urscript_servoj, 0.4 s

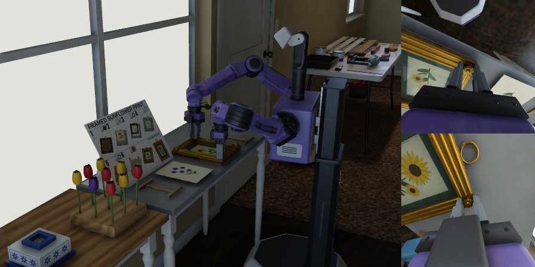R joints 127 1 43 75 121 78 131, 546 -16 44, 0 0 -100, 96 -29 0, 25. L joints 142 58 48 137 84 90 -134, 346 192 44, 0 0 -100, -10 99 0, 25. Torso joints 571. Base. Camera -247 2170 881, 31 -89 -34, -94 -33 0
servoj([2.2247, 0.0134, 0.7475, 1.3165, 2.1204, 1.3627, 2.2783]) # right
rq_move(188) # right
servoj([2.4703, 1.0147, 0.8296, 2.3982, 1.4597, 1.5633, -2.3324]) # left
rq_move(187) # left
set_torso([0.571])
set_base([0.000, 0.000, 0.0000])

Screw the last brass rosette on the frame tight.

servoj([2.2518, -0.0215, 0.6969, 1.3108, 2.1989, 1.3390, 2.7578]) # right
rq_move(154) # right
servoj([2.4840, 1.0034, 0.8158, 2.3981, 1.4678, 1.5552, -2.8351]) # left
rq_move(155) # left
set_base([0.000, 0.000, -0.0001])
